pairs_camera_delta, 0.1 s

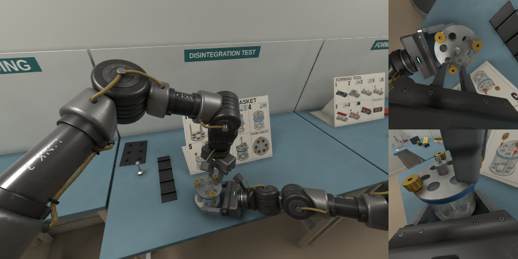R 53 256 609, -88 15 46, 31 -57 77, 95. L 78 169 583, 0 81 59, -70 -42 58, 31. Base. Camera 584, 0 -80 -59

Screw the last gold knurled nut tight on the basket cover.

R: position x=+0 y=+0 z=+0 rotation rx=+0.0 ry=-0.1 rz=+0.0 grip=-10 | L: position x=-1 y=+0 z=+0 grip=-3 | base forward=+0 left=+0 turn_left=+0.0
